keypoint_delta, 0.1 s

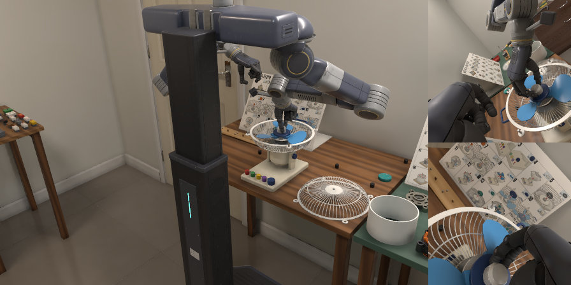R 224 623 1377, -1 100 0, 38 0 92, 20, tips 6 29 123, 25 63 124, 6 66 125, -10 42 56, -22 42 51. L 128 495 1551, 21 96 -20, -71 29 64, 25, tips 16 -19 107, 16 -75 108, 7 -43 74, -10 -40 66, -21 -39 59. Base. Camera 811, -3 44 90, 100 6 0

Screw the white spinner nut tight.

R499499501504501516502501482t520529489i497489496m499487495r499501499l500500500 L500500500497501503503499497t500500500i500501500m500500499r500500500l499500499 B500500500
